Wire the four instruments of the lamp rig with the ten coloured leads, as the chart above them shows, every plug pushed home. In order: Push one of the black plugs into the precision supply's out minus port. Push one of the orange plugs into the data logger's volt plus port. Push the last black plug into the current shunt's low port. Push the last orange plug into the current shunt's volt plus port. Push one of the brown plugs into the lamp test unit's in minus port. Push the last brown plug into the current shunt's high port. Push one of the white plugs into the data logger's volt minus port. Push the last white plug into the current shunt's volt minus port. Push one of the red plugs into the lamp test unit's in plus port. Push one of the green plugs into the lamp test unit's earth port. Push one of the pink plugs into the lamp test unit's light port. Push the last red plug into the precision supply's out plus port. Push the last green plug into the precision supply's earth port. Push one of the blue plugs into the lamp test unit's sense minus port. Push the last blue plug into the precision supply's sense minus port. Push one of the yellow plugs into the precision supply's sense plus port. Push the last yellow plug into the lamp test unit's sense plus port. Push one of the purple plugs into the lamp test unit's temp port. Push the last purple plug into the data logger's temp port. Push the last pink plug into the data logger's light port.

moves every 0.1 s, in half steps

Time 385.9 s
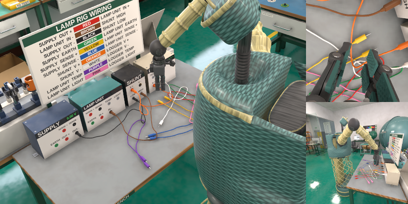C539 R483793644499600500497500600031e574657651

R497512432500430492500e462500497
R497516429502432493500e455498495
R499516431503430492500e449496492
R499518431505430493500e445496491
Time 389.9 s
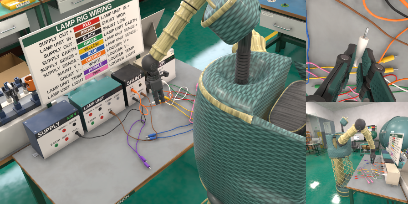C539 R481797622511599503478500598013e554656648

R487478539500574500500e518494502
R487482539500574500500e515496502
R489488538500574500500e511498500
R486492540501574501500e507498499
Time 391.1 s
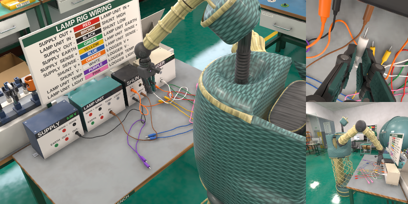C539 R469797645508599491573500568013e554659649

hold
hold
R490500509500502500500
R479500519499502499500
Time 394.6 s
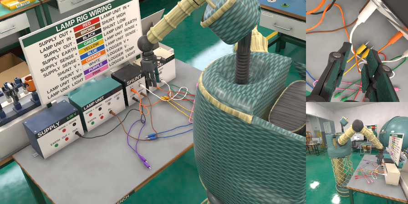C539 R477790651509600496534500594030e566659651

R578512491500422503500e579512512
R577516492500422503500e583518511
R574516492500422503500e583518508
R570514493500424503500e583520505
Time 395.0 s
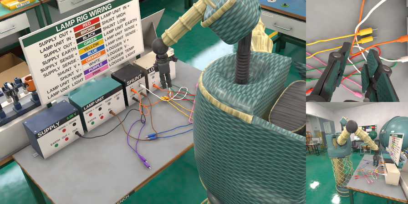C539 R493793650506600502476500597030e584662653

R570514493499422501500e585524504
R570514493499422501500e588528501
R567514493496422501500e588530498
R567514493496422501500e587532494
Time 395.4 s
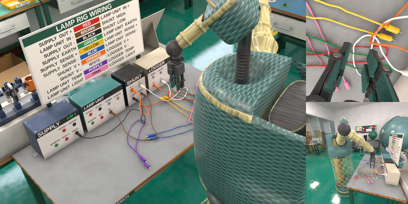C539 R508797648502600503426500568030e603668653

R567514493497422500500e590536491
R567512493497422500500e590542488
R567512493497422500500e588542484
R563512494497428500500e583542481
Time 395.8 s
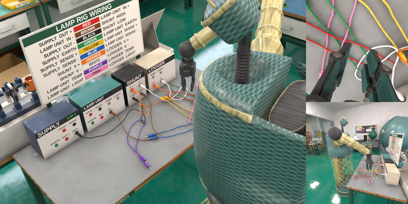C539 R523800647500600502401499516030e624677651

R558512493496436498500e576542479
R554512494497440497500e550510481
R554512494497440497500e506444483
R558508495497440497500e481406482
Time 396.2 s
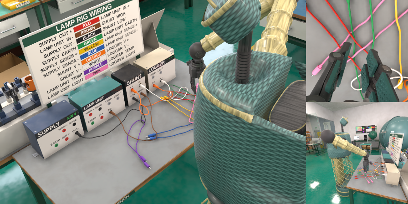C539 R535803646499600499405499469030e634678646

R568508494497436497500
R575512490497428497500
R581514491497426497500e477422478
R578518493499428496500e436400483
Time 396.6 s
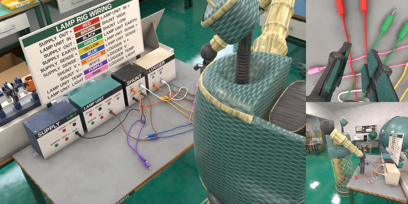C539 R551806644502600498433499426030e632661641

R564518496499438496500e414408489
R550518495499452496500e412432496
R536518494497474497500e432462503
R523518495499490499500e454486507
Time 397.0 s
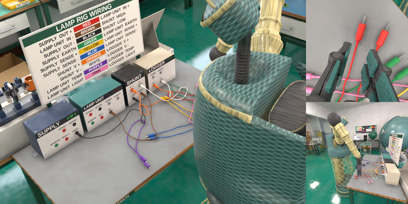C539 R562810643505600498463500407030e615646640

R511514498e477498505
R503506500e491500502
hold
hold
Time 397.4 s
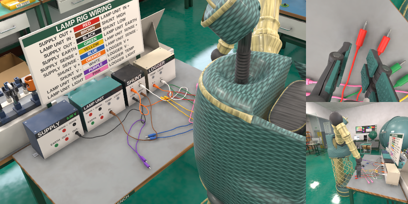C539 R563812644505600498464500407030e612646641

R501516499e473504509
R501532499e450510519
R500536500e464520520
R500530500
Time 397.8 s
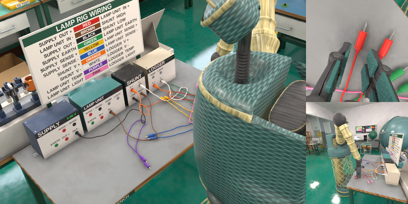C539 R563818644505600498464500407030e605648644

R503520497
R501512499
R499506499
hold
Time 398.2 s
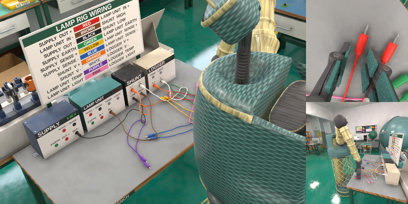C539 R564821643505600498464500407030e605651646

hold
R500498497500500500470
hold
hold
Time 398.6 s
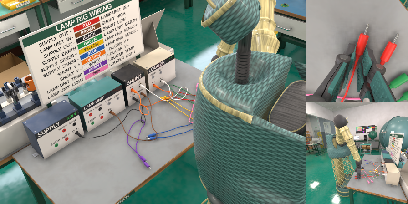C539 R564821643505600498464500407013e605651646

hold
R500500500
hold
hold
hold
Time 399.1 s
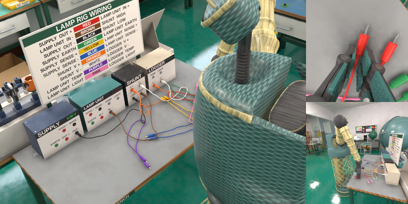C539 R564821643505600498464500407013e605651646

R489482494500502500500
R474468489500508500500e493476490
R454466480501526499500e496484493
R437472473501546499500e497500500
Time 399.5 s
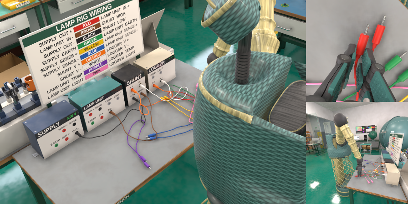C539 R557815640505600498451501413013e604648645

R422478468500558500500e491510508
R412482464499564501500e480516513
R407486461500566503500e468520516
R403488459501566501500e455520517
